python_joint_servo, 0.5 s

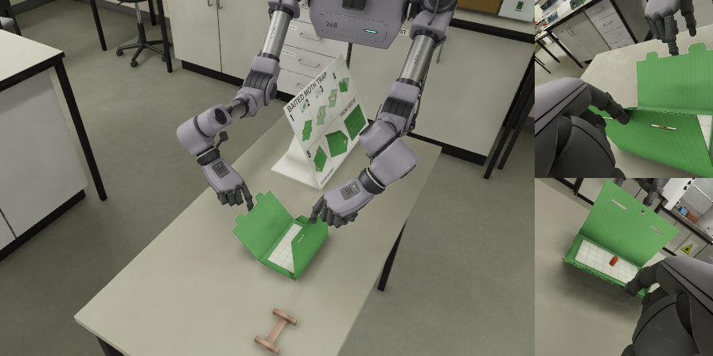R joints 39 0 68 41 -89 -60, 629 -137 63, 2 15 -99, 39 91 14, 54, tips 16 -1 125, 25 93 126, 5 43 75, -11 40 66, -27 37 60. L joints 43 -4 75 29 -93 -42, 648 140 132, -2 -7 -100, -60 80 -5, 54, tips 15 0 124, 25 -93 126, 5 -43 74, -11 -40 66, -27 -37 60. Torso joints 478. Base. Camera 1385 276 921, -69 -29 -67, -40 92 1
right.servo_j([0.688, -0.008, 1.194, 0.720, -1.547, -1.044])
right.gripper.move(0.054)
right.move_thumb(0.016, -0.001, 0.125)
right.move_index(0.025, 0.093, 0.126)
right.move_middle(0.005, 0.043, 0.075)
right.move_ring(-0.011, 0.040, 0.066)
right.move_little(-0.027, 0.037, 0.060)
left.servo_j([0.755, -0.066, 1.308, 0.507, -1.618, -0.736])
left.gripper.move(0.054)
left.move_thumb(0.015, 0.000, 0.124)
left.move_index(0.025, -0.093, 0.126)
left.move_middle(0.005, -0.043, 0.074)
left.move_ring(-0.011, -0.040, 0.066)
left.move_little(-0.027, -0.037, 0.060)
torso.move(0.478)
base.move(0.000, 0.000, 0.000)

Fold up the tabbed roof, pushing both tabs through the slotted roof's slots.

right.servo_j([0.696, -0.008, 1.183, 0.720, -1.545, -1.045])
right.gripper.move(0.055)
right.move_index(0.025, 0.094, 0.126)
right.move_ring(-0.011, 0.040, 0.067)
left.servo_j([0.750, -0.064, 1.308, 0.509, -1.616, -0.738])
left.move_thumb(0.015, 0.001, 0.124)
left.move_ring(-0.011, -0.040, 0.067)
left.move_little(-0.027, -0.038, 0.060)
